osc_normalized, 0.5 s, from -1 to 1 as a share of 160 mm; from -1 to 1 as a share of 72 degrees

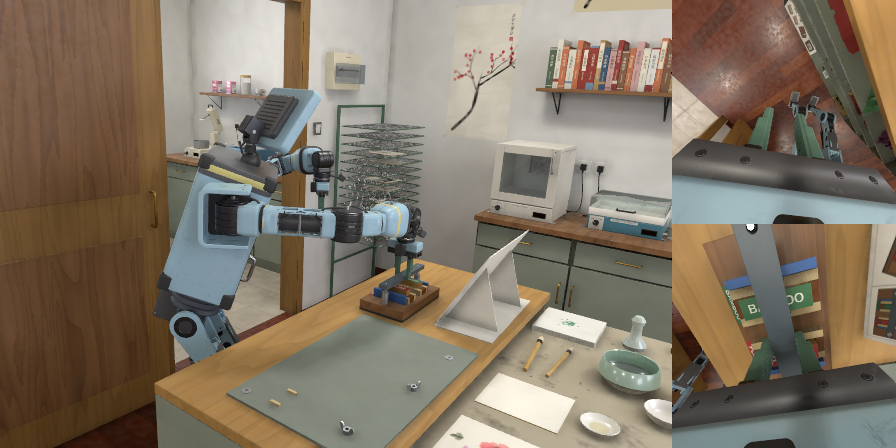R 609 -81 113, 0 1 -100, 76 -65 0, 32. L 342 307 240, 0 0 -100, 1 -100 0, 30. Base. Camera 196 -1764 742, 10 96 -26, 100 -9 4

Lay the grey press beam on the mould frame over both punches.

[-0.003, 0.012, -0.028, 0.000, 0.000, 0.000, 0.60, 0.000, 0.000, 0.000, 0.000, 0.000, 0.000, 0.45, 0.000, 0.000, 0.000]
